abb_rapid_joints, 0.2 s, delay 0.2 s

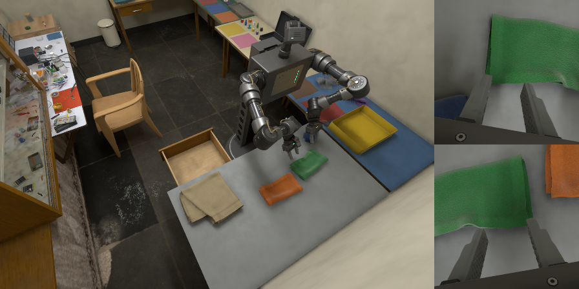R joints 85 24 -107 127 -69 -47 -2, 478 -117 870, 50 19 -84, 19 -98 -11, 49. L joints 101 -4 -130 127 -68 -41 42, 455 84 871, 53 -4 -85, 2 -100 6, 36. Torso joints 735. Base. Camera 844 -920 2038, -49 29 -83, 50 87 1
T_ROB_R: MoveAbsJ [84.9,24.1,-107.5,126.6,-69.4,-47.1,-1.8], vmax, fine, tool0;
T_ROB_R: g_MoveTo 48.6;
T_ROB_L: MoveAbsJ [100.9,-3.7,-130.1,126.5,-68.2,-41.0,42.1], vmax, fine, tool0;
T_ROB_L: g_MoveTo 36.4;
Set_torso [735.2];
Set_base [0.0,0.0,0.0];

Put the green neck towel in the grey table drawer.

T_ROB_R: MoveAbsJ [85.2,28.4,-104.1,122.2,-63.5,-36.6,-27.7], vmax, fine, tool0;
T_ROB_R: g_MoveTo 60.0;
T_ROB_L: MoveAbsJ [101.0,6.3,-127.1,124.2,-58.8,-36.8,10.0], vmax, fine, tool0;
T_ROB_L: g_MoveTo 61.4;
Set_base [-0.2,0.0,0.0];
